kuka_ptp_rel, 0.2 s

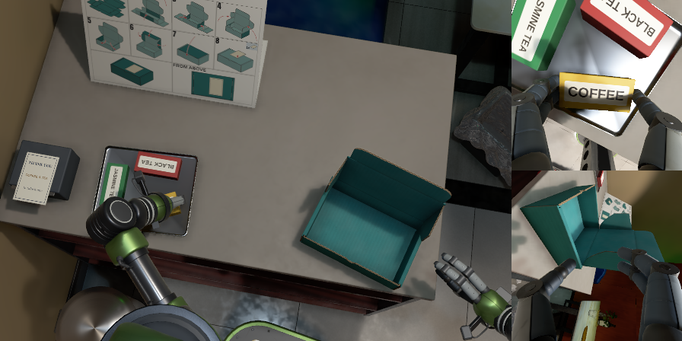R joints 29 -16 115 36 -96 -89, 421 -179 141, 44 86 -25, 5 25 97, 60, tips 0 -39 145, 12 38 146, -12 38 147. L joints 53 -10 106 43 -94 71, 363 456 29, 22 17 -96, 59 -81 0, 100, tips 0 58 146, 12 -58 147, -12 -58 147. Torso joints 698. Base. Camera 134 137 1365, 28 9 -96, 33 -94 0

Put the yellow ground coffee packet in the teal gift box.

R: GRIP(60.2)
L: PTP_REL {A1 -0.08, A2 -0.06, A3 1.12, A4 0.05, A5 -0.72, A6 0.77}
L: GRIP(84.6)
